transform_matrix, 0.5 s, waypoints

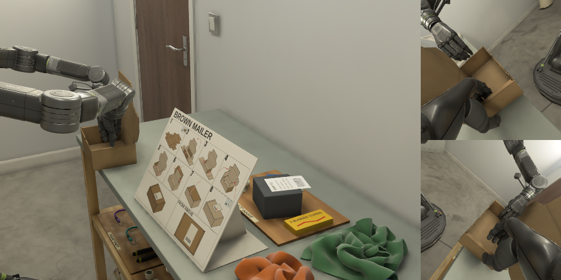R 464 -126 921, 0 1 -100, -3 100 1, 30, tips 15 24 124, 21 69 125, 4 69 125, -12 70 122, -28 72 109. L 502 96 859, 0 0 -100, 16 99 0, 41, tips 15 -19 125, 21 -75 126, 4 -75 126, -12 -76 122, -28 -78 110. Base. Camera 50 -1635 1571, 43 81 -39, 88 -47 -1
right matrix: -1.000 -0.027 -0.001 0.464 -0.027 1.000 0.014 -0.126 0.001 0.014 -1.000 0.921; gripper: 0.030; thumb: 0.015 0.024 0.124; index: 0.021 0.069 0.125; middle: 0.004 0.069 0.125; ring: -0.012 0.070 0.122; little: -0.028 0.072 0.109
left matrix: -0.986 0.164 0.001 0.502 0.164 0.986 0.002 0.096 0.000 0.002 -1.000 0.859; gripper: 0.041; thumb: 0.015 -0.019 0.125; index: 0.021 -0.075 0.126; middle: 0.004 -0.075 0.126; ring: -0.012 -0.076 0.122; little: -0.028 -0.078 0.110
base: 0.000 0.000 0.000

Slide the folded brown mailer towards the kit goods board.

right matrix: -1.000 -0.026 -0.002 0.463 -0.026 1.000 0.011 -0.125 0.001 0.011 -1.000 0.921
left matrix: -0.986 0.164 0.000 0.500 0.164 0.986 0.001 0.097 0.000 0.001 -1.000 0.860; gripper: 0.042; thumb: 0.015 -0.018 0.125; ring: -0.012 -0.076 0.121; little: -0.028 -0.077 0.110
